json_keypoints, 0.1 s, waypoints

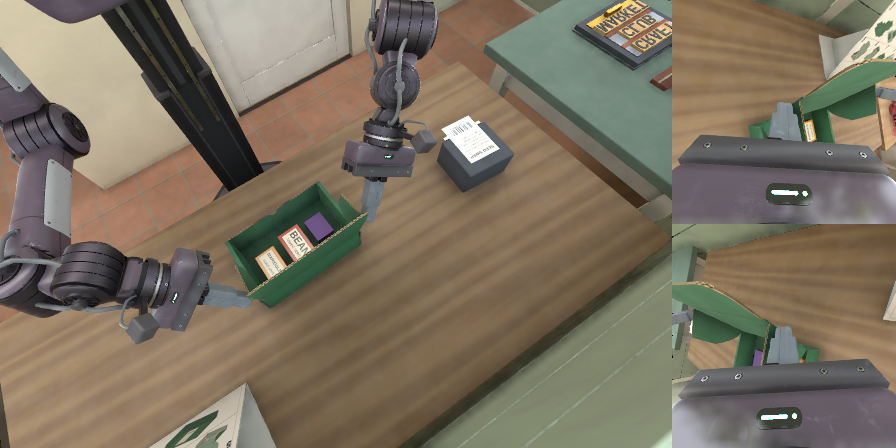R 575 -128 202, 43 57 -70, 29 -82 -49, 0. L 577 125 201, 43 -57 -71, -29 -82 49, 0. Base. Camera 783 -28 732, -38 17 -91, 58 81 -9
{"right": {"points": [523.5, -196.3, 286.1, 572.1, -120.2, 206.4, 577.9, -136.7, 196.7]}, "left": {"points": [525.8, 193.2, 285.4, 573.9, 116.9, 205.5, 579.7, 133.4, 195.8]}, "base": [0.0, 0.0, 0.000]}

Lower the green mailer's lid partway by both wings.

{"right": {"points": [512.9, -191.7, 283.2, 564.6, -114.4, 206.8, 571.2, -131.1, 197.0]}, "left": {"points": [514.5, 188.9, 283.1, 565.6, 111.6, 206.2, 572.1, 128.0, 196.7]}, "base": [0.2, 0.1, 0.000]}
